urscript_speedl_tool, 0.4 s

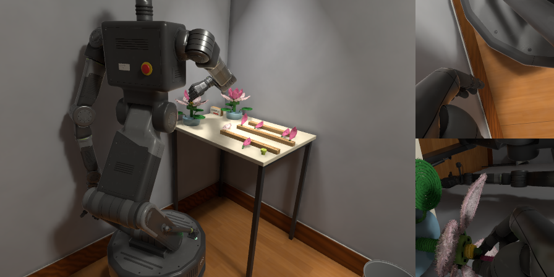R -96 346 1517, -65 72 26, -43 -6 -90, 0, tips 15 35 125, 16 56 126, 7 45 63, -10 42 56, -22 42 51. L -565 841 1034, -34 73 -59, -24 -67 -70, 96, tips 15 12 123, 21 -106 124, 4 -106 125, -13 -107 122, -28 -104 102. Base. Camera 1256, 1 36 93, 100 -3 0

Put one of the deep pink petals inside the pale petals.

speedl(in_tool([0.002, 0.002, 0.003, 0.00, 0.00, 0.00]), a=5) # right
rq_move(255) # right
set_thumb([0.000, 0.000, 0.000]) # right
set_index([0.000, 0.000, 0.000]) # right
set_middle([0.000, 0.000, 0.000]) # right
set_ring([0.000, 0.000, 0.000]) # right
set_little([0.000, 0.000, 0.000]) # right
speedl(in_tool([0.000, 0.000, 0.000, 0.00, 0.00, 0.00]), a=5) # left
rq_move(0) # left
set_thumb([0.000, 0.000, 0.000]) # left
set_index([0.000, 0.000, 0.000]) # left
set_middle([0.000, 0.000, 0.000]) # left
set_ring([0.000, 0.000, 0.000]) # left
set_little([0.000, 0.000, 0.000]) # left
set_base([0.000, 0.000, 0.000])
